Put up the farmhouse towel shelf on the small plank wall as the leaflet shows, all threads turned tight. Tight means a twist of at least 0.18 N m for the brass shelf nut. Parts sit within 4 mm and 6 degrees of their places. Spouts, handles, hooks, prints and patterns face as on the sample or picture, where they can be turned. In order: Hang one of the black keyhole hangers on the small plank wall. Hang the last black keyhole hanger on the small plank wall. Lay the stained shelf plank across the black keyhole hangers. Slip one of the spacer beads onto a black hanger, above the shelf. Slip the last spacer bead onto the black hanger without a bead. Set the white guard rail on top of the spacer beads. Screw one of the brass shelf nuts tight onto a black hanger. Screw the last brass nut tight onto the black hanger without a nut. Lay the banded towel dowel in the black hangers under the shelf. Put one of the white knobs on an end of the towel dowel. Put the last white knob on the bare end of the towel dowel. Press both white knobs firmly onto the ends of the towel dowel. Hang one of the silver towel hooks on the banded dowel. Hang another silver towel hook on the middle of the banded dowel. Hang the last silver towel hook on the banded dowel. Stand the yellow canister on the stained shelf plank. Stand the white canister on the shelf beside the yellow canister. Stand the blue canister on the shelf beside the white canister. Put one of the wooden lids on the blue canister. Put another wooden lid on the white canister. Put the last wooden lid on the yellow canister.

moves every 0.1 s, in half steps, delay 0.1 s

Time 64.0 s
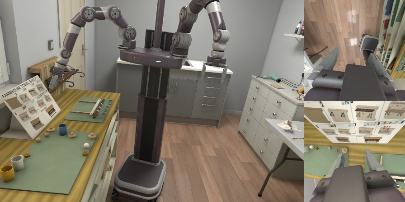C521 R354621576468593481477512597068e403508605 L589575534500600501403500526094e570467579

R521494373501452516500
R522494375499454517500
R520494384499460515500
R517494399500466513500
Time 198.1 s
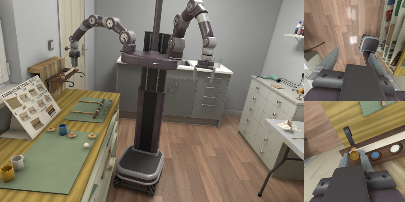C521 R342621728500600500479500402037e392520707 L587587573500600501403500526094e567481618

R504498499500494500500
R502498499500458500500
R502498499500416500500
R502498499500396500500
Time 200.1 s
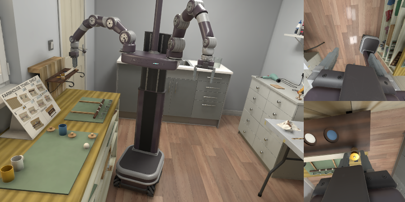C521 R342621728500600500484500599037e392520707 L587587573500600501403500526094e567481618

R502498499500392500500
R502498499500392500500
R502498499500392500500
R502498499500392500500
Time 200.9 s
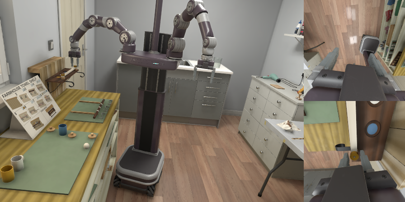C521 R342621728500600499403500477037e392521707 L587587573500600501403500526094e567481618

R503498501501394502500
R502498499500420500500
R502498499500450500500
R502498499500476500500
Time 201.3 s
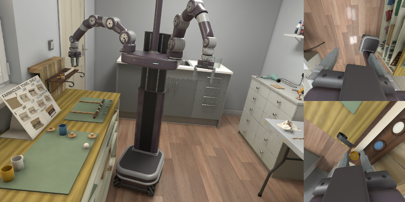C521 R342621728500600500439500421037e392521707 L587587573500600501403500526094e567481618

R502498499500492500500
hold
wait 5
R502500499500500500483
hold
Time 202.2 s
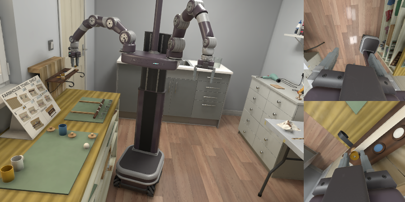C521 R342621728500600500444500417037e392521707 L587587573500600501403500526094e567481618

R502498499
hold
R502498499501520502500
R502498499501562502493
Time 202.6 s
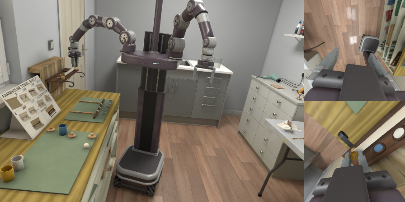C521 R342621728500600500444500417026e392521707 L587587573500600501403500526094e567481618

R502498499500592500500
R502498499500602500500
R502498499500604500500
R502498499500602500500
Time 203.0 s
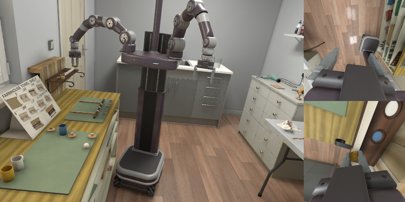C521 R342621728500600500407499463026e392521707 L587587573500600501403500526094e567481618

R502498499500602500500
R502498499500602500500
R502498499501602497500
R502498499501604497500
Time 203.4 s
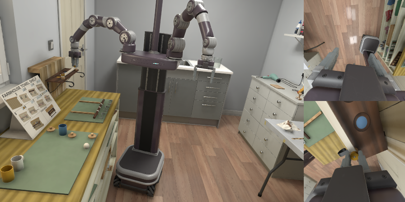C521 R342621728499600499408500539026e392520708 L587587573500600501403500526094e567481618

R502498499500604500500
R502498499500602500500
R502496499500602500500
R500496500500604500500
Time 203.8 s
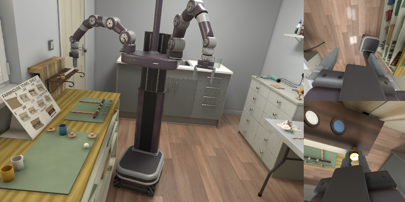C521 R342621728500600500463500593026e392520707 L587587573500600501403500526094e567481618

R501496502500604500500
R503498501500602500500
R502498499502604499500
R502498499502604499500
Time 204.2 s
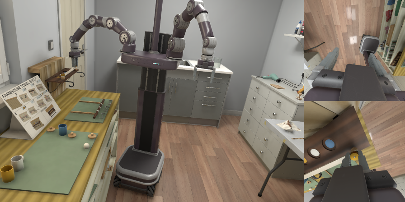C521 R342621728500600499540501592026e392521708 L587587573500600501403500526094e567481619

R503496501500602500500
R503496501500602500500
R503496501502604499500
R502498499501604497500
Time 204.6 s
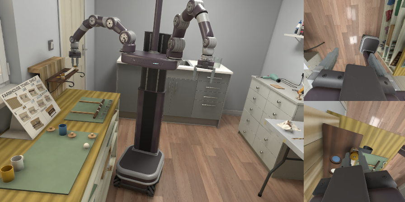C521 R342621728499600499593501537026e392520708 L587587573500600501403500526094e567481618

R502498499499604498500
R502498499500604500500
R504498499500602500500
R504496499501602497500
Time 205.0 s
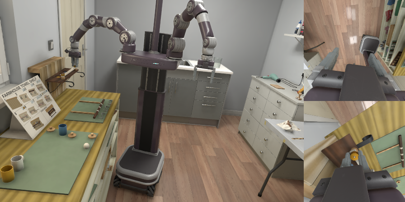C521 R342621728499600499592501460026e392520708 L587587573500600501403500526094e567481618

R502496499499604498500
R504496499499604498500
R504496499500602500500
R504496499500602500500
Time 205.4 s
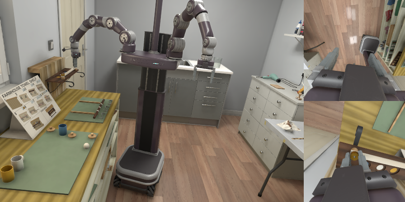C521 R342621728500600500536500407026e392521707 L587587573500600501403500526094e567481619

R502496499500584500500
R502496499500544500500
hold
hold
